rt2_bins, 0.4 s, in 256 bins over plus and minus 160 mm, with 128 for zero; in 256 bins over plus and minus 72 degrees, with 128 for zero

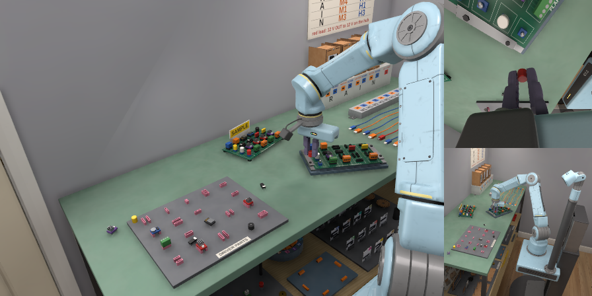R 489 -202 82, 0 -1 -100, -97 -23 1, 12. Base. Camera -110 469 577, 75 -47 -47, -57 -82 -8

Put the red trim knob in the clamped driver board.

0 129 99 114 128 128 128 255 128 128 128
